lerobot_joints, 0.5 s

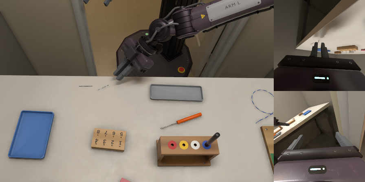R joints -21 42 -57 104 38 13 -138, 337 -85 9, 87 45 -20, 37 -86 -34, 110. L joints -2 72 -44 113 4 -31 -108, 480 305 40, 74 -7 -67, 9 100 0, 11. Torso joints 773. Camera 715 679 721, -32 -37 -87, -81 59 5
{"right_j1.pos": -21.4, "right_j2.pos": 42.2, "right_j3.pos": -57.2, "right_j4.pos": 103.8, "right_j5.pos": 38.5, "right_j6.pos": 13.0, "right_j7.pos": -138.2, "right_grip.pos": 100, "left_j1.pos": -1.6, "left_j2.pos": 72.3, "left_j3.pos": -43.5, "left_j4.pos": 113.2, "left_j5.pos": 3.9, "left_j6.pos": -30.5, "left_j7.pos": -108.5, "left_grip.pos": 10, "t1.pos": 772.8}

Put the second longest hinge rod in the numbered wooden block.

{"right_j1.pos": -21.3, "right_j2.pos": 42.3, "right_j3.pos": -57.2, "right_j4.pos": 103.8, "right_j5.pos": 38.4, "right_j6.pos": 13.0, "right_j7.pos": -138.2, "right_grip.pos": 100, "left_j1.pos": 0.2, "left_j2.pos": 70.1, "left_j3.pos": -43.4, "left_j4.pos": 111.2, "left_j5.pos": 1.8, "left_j6.pos": -30.5, "left_j7.pos": -109.1, "left_grip.pos": 10, "t1.pos": 772.7}
